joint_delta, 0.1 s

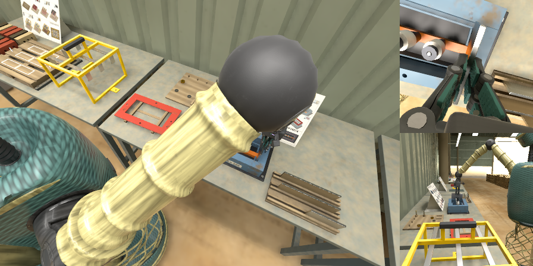R joints 139 11 5 98 -16 -39 -16, 795 -265 152, 6 2 -100, 42 -91 0, 8. Torso joints 649. Base. Camera 249 -404 863, 39 42 -82, 78 -62 5

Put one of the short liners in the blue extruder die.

R502501498506499505500492 B500500500
